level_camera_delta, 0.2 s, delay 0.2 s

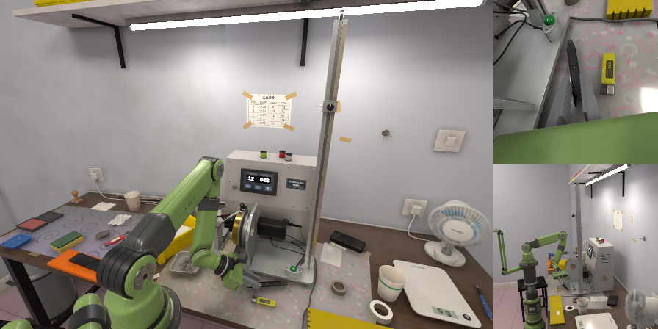R 45 647 552, 81 59 6, 7 0 -100, 16. Camera 666, 0 36 93, 100 0 0

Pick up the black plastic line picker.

R500492477500502500484
